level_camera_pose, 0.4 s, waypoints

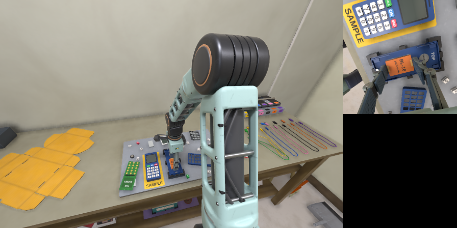R 14 610 438, 0 100 0, -22 0 98, 64. Base. Camera 659, 0 57 82, 100 0 0
R503652359500600500478500598064 B500500500

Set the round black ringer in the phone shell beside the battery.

R503652360499600500478500597077
